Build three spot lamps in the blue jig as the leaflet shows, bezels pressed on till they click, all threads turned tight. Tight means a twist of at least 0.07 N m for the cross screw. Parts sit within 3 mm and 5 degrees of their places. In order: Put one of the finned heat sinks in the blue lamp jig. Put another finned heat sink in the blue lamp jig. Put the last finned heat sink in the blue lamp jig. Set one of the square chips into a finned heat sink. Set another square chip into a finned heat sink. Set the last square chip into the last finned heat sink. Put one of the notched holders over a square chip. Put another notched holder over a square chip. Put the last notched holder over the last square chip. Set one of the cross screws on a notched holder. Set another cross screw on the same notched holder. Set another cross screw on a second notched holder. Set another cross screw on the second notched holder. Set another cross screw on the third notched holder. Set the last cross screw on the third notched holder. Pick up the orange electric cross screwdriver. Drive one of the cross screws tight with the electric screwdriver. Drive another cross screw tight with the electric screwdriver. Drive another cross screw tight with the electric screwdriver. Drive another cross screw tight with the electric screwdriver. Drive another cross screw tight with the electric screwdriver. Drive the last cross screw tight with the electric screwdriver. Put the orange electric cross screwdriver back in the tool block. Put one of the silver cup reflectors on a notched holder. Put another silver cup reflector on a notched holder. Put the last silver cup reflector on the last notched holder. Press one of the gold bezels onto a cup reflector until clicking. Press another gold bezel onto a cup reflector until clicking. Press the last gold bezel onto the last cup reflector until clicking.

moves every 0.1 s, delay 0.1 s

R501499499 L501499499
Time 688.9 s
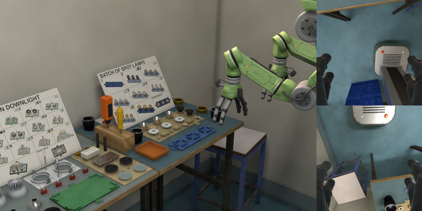C523 R639696746500600500422500438126t518426647i518574647m482574647r482426647e706649713 L575696684500600500578500562126t518574647i518426647m482426647r482574647e638658646

B502501501
B508505502
R500500500 L500500500 B517510504
B525516507
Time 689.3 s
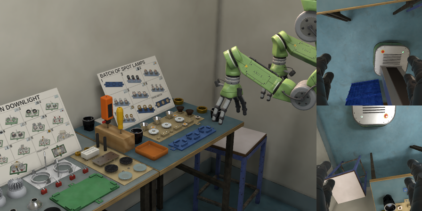C523 R637695746500600500422500437126t518426647i518574647m482574647r482426647e704649713 L573695684499600500578500563126t518574647i518426647m482426647r482574647e636657647

B533520509
B540524511
B545528512
B550531513
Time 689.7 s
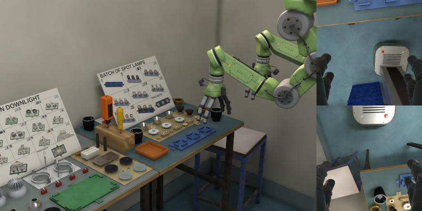C523 R617696751500600500424500435126t518426647i518574647m482574647r482426647e688649719 L555696687500600500576500565126t518574647i518426647m482426647r482574647e621658651

B554533515
B556535516
B557536516
B557536515
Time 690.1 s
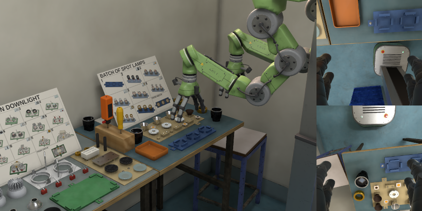C523 R586696757500600500427500432126t518426647i518574647m482574647r482426647e660649728 L527696690500600500573500568126t518574647i518426647m482426647r482574647e596658657

B556535515
B554533515
B550531514
B545528512
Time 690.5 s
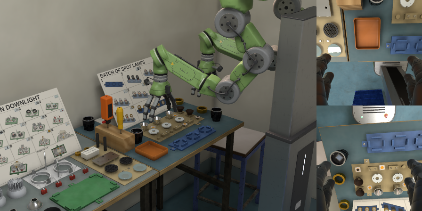C523 R554696762500600500430500428126t518426647i518574647m482574647r482426647e629649736 L498696692500600500570500572126t518574647i518426647m482426647r482574647e569657662

B539524511
B533520509
B526516507
B518511505
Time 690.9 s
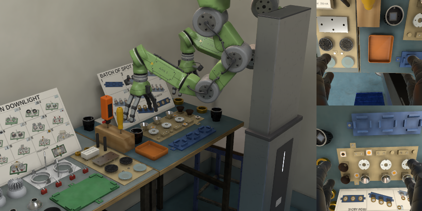C523 R533696764500600500432500426126t518426647i518574647m482574647r482426647e607649741 L480696692500600500568500574126t518574647i518426647m482426647r482574647e550657665

B509506503
B505502501
B508500500
B512499499
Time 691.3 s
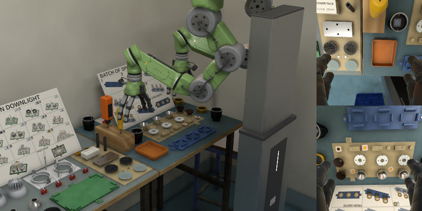C523 R528696764500600500433500426126t518426647i518574647m482574647r482426647e601649742 L475696692500600500567500574126t518574647i518426647m482426647r482574647e544657666

B509500499
hold
hold
hold
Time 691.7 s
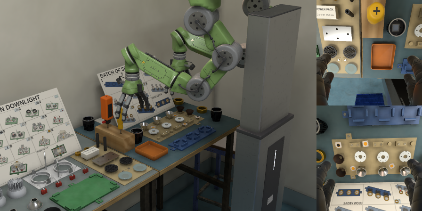C523 R525696768500600500433500426126t518426647i518574647m482574647r482426647e598649745 L472696696500600499567500574126t518574647i518426647m482426647r482574647e541658668

hold
hold
hold
hold
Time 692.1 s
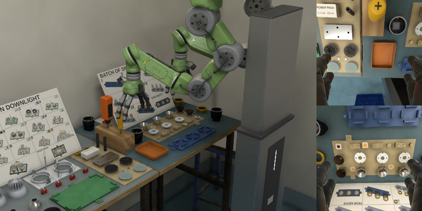C523 R526695766500600500433500426126t518426647i518574647m482574647r482426647e598649745 L474696694500600500567500574126t518574647i518426647m482426647r482574647e541657668

hold
hold
hold
R502502499e500503500 L502502499e500503500
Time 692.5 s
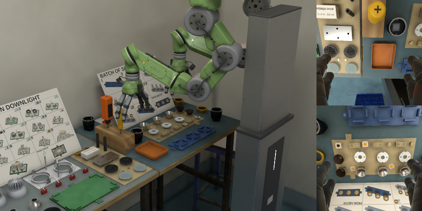C523 R526696767500600500433500426126t518426647i518574647m482574647r482426647e598649745 L473696695500600500567500574126t518574647i518426647m482426647r482574647e541658668

R502510499e500511500 L502510499e500511500
R501518500e500519500 L501518500e500519500
R500522500e500522500 L500522500e500522500
R500522500e500522500 L500521500e500522500
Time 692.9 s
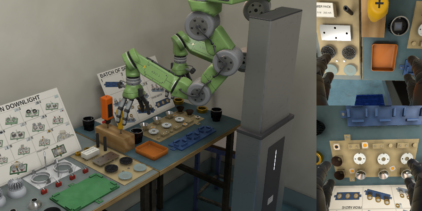C523 R526702767500600500433500426126t518426647i518574647m482574647r482426647e598653745 L473702695500600500567500574126t518574647i518426647m482426647r482574647e541662668

R501517500e500518500 L501517500e500518500
R501509500e500510500 L501509500e500510500
hold
hold
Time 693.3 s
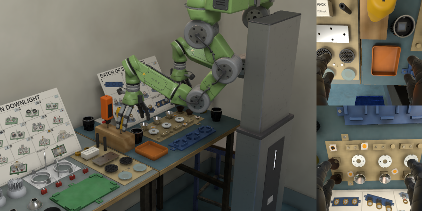C523 R526708767500600500433500426126t518426647i518574647m482574647r482426647e598661745 L473708695500600500567500574126t518574647i518426647m482426647r482574647e541669668

hold
hold
R503501503t500504500i500496500m500496500r500504500 L497495503500503500500t500496500i500504500m500504500r500496500
R505502507t500509500i500491500m500491500r500509500 L493490507499506500500t500490500i500510500m500510500r500490500
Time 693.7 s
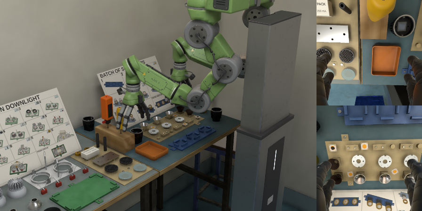C523 R526708767500600500433500426126t518426647i518574647m482574647r482426647e598661745 L473708695500600500568500574126t518574647i518426647m482426647r482574647e541669668

R506503511t500512500i500488500m500488500r500512500 L485482514499512499500t500488500i500512500m500512500r500488500
R507504514t500510500i500489500m500489500r500511500 L477474521499519498500t500490500i500511500m500511500r500489500
R506504511t500507500i500489500m500489500r500511500 L474469524498522498500t500493500i500511500m500511500r500489500
R504502507t500506500i500489500m500489500r500511500 L474467525497523499500t500494500i500511500m500511500r500489500
